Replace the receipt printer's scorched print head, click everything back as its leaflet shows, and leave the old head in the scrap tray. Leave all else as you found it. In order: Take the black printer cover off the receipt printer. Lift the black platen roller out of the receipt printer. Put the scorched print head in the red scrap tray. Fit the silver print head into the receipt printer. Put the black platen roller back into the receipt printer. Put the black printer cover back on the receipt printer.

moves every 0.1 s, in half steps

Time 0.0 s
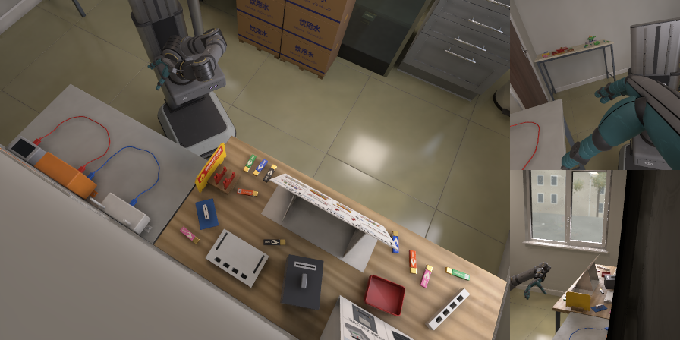C567 R409732440422556472463495593080t513490603i518589604m503590605e458747498

R498500498
Rm500499500
Ri498500500m500484499
Ri496500500m500463488
Ri496500500m501453468
Ri497500500m502464463
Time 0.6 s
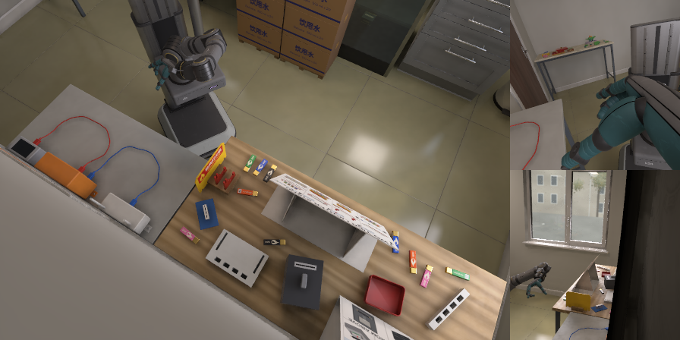C567 R409732440422556472463495593065t513490603i514589604m504546585e458747498

Rm501483472
hold
Rm500498494
Rm500500496
R500496500
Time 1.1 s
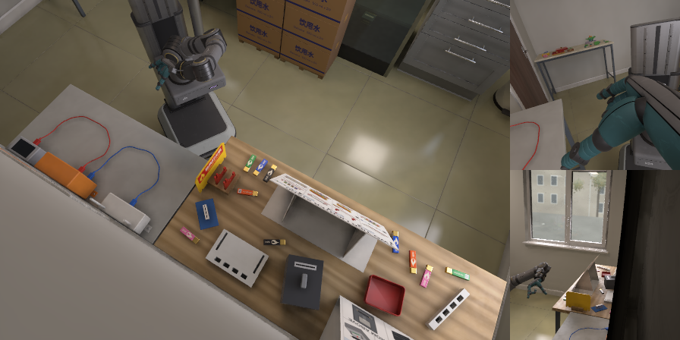C567 R409732440422556472463495593060t513489603i513589604m505536563e458747498

R500488500e500488500
R500476500e500476500
R498462500e500460500
R498448500e500450500
R498436498e496442496
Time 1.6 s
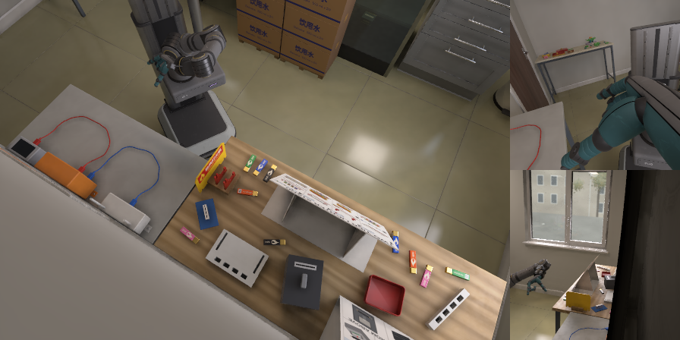C567 R409726440422556472463495593061t513489603i513589604m505537563e458743498

R498432498e496440496
R498432498e496438496
R500436498e498440498
R500438500e500440500
R500442500e502442500
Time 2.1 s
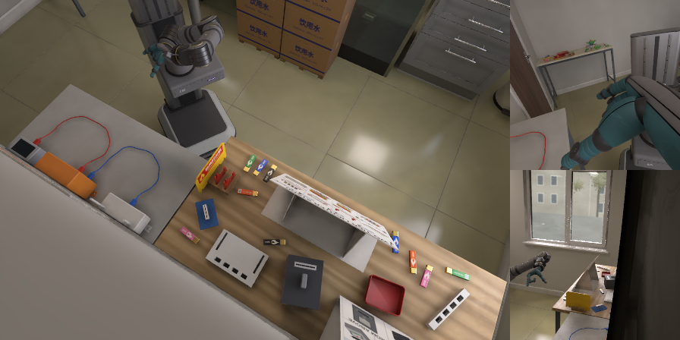C567 R409714440422556472463495593061t513489603i513589604m505537563e457731497

R498442500e500440500
R498444498e500442500
R498442498e500442500
R498442498e500442500
R498440498e500442500
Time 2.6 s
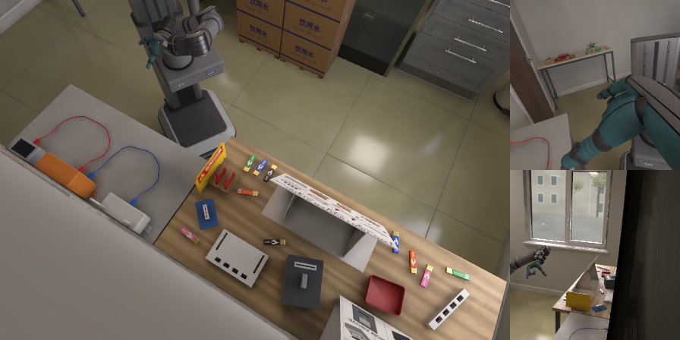C567 R409703440422556472463495593061t513489603i513589604m505537563e457720498

R498440498e500442500
R498442500e500442500
R500444500e500444500
R500446500e500446500
R500448498e502446500
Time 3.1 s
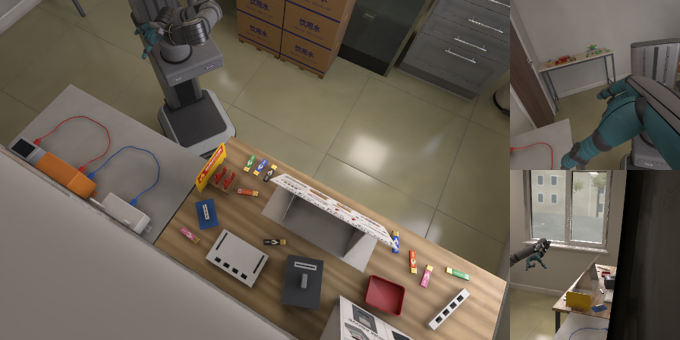C567 R409693440422556472463495593061t513489603i513589604m505537563e457709498

R498442498e500442500
R498442498e502442500
R498446500e502442502
R498456500e506448506
R498470498e506462504
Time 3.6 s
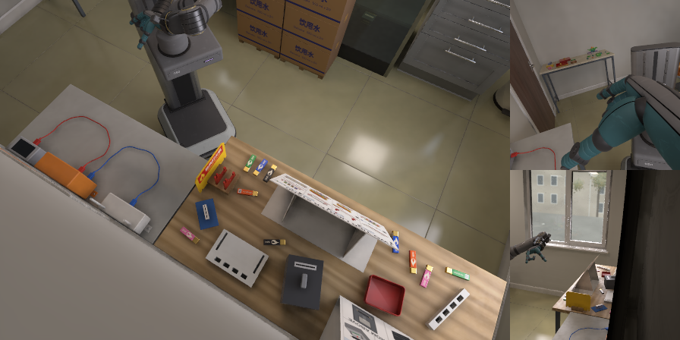C567 R409682440422556472463495593061t513489603i513589604m505537563e457699498

hold
hold
hold
hold
hold
B501502499
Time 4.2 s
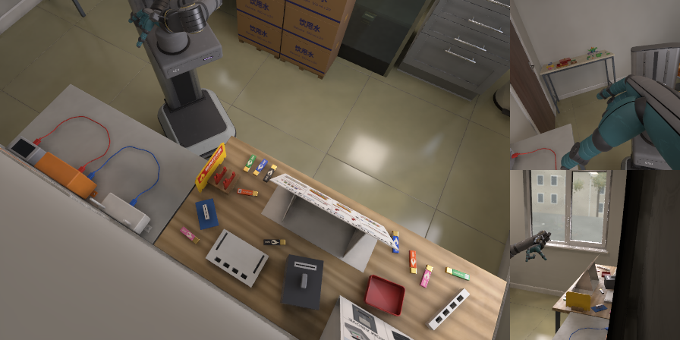C567 R409681440422556472463495593061t513489603i513589604m505537563e458696498

B503506496
B506511492
B509515489
B512520486
B515525482
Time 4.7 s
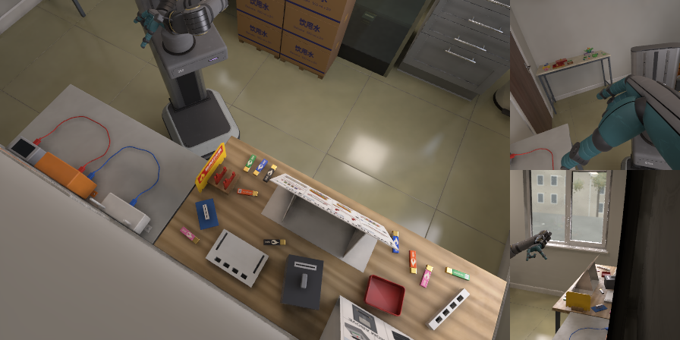C567 R414681440421556475466495594061t513489603i513589604m505537563e464696496

R502500500 B518530479
B520533476
B523537473
B525541470
B528545468
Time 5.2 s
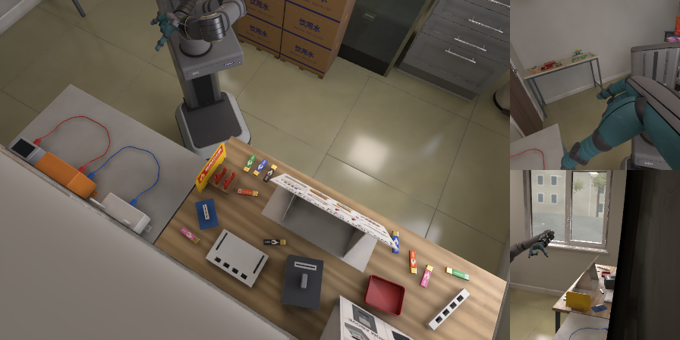C567 R427681437419556482475495597061t513489603i513589604m505537563e481696489

B530549465
B532552463
B533555461
B535557459
B537559456
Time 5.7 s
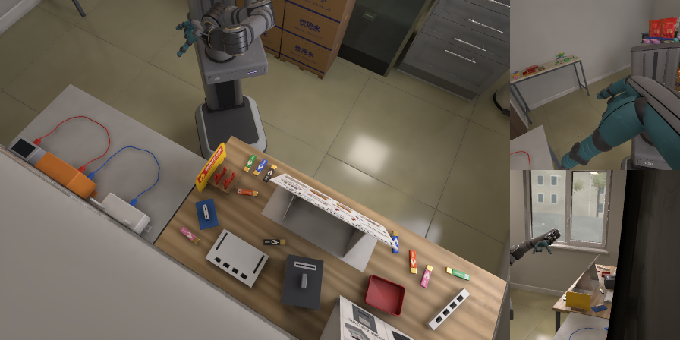C567 R443681432417556492487495599061t513489603i513589604m505537563e505696476

B539561455
B540564454
B541565453
B541566452
B542566452
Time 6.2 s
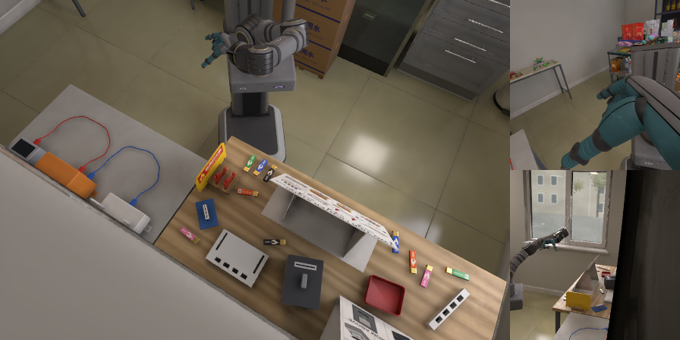C567 R466681421417556508506495600061t513489603i513589604m505537563e532696455

B542567451
B543567451
B543567451
B542567452
B541566452
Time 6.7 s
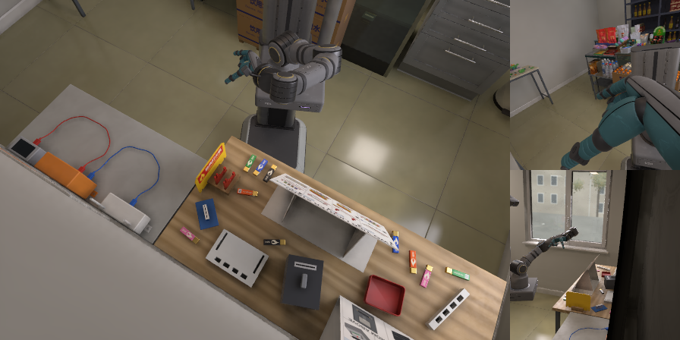C567 R486681406420556522523495597061t513489603i513589604m505537563e557696429

B540564453
B540563454
B538561456
B537559458
B535557459
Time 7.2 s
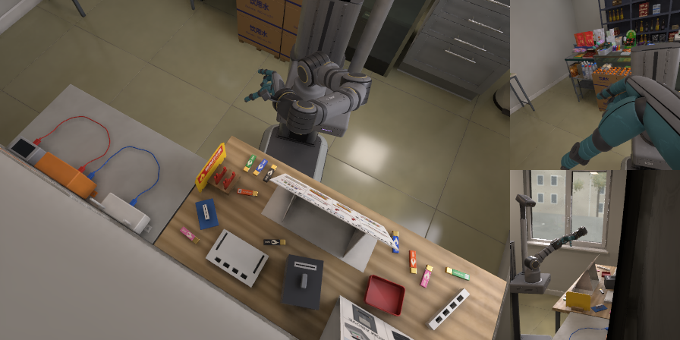C567 R501681390424556534538495592061t513489603i513589604m505537563e575696401

B534554461
B531551463
B529547466
B527544468
B525541471
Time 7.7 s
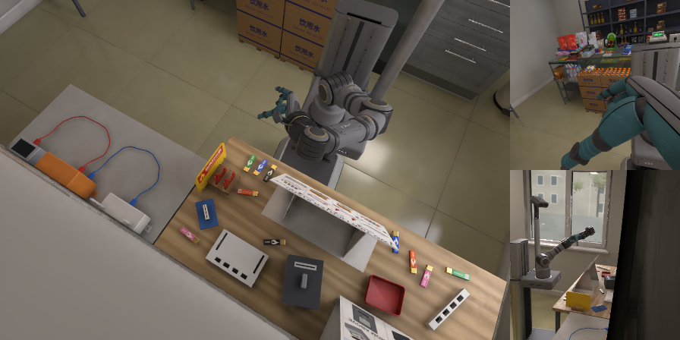C567 R511681376429556543549495587061t513489603i513589604m505537563e586696377

B522537474
B519532477
B517528480
B514524483
B511519486
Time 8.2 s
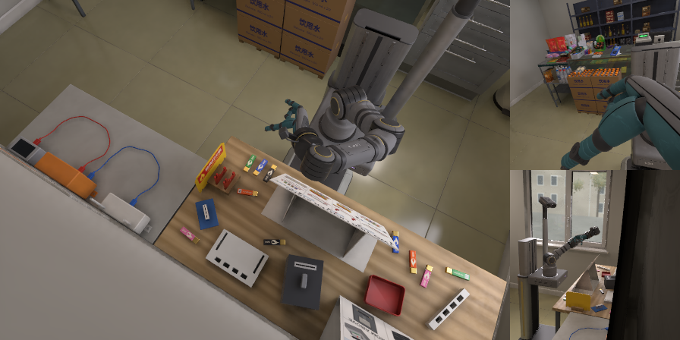C567 R517681367433556548555495583061t513489603i513589604m505537563e592696361

B508514489
B506510493
hold
hold
hold
